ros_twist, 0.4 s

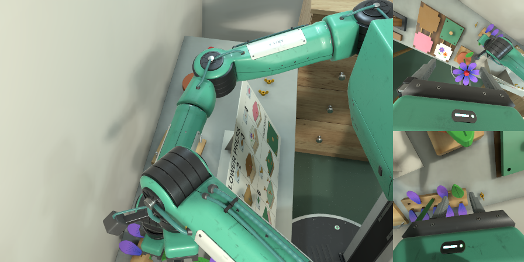R 639 82 116, -1 -1 -100, 44 90 -1, 52. L 600 245 463, 0 0 -100, 0 -100 0, 110. Base. Camera 614 553 1143, -8 -63 -77, -99 13 0

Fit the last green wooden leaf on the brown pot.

right_twist: {linear: {x: 0.002, y: 0.001, z: -0.004}, angular: {x: 0.01, y: -0.01, z: -0.01}}
right_gripper: {position: 0.052}
left_twist: {linear: {x: 0.000, y: -0.001, z: 0.001}, angular: {x: 0.00, y: 0.00, z: 0.00}}
left_gripper: {position: 0.110}
cmd_vel: {linear: {x: 0.000, y: 0.000}, angular: {z: 0.000}}
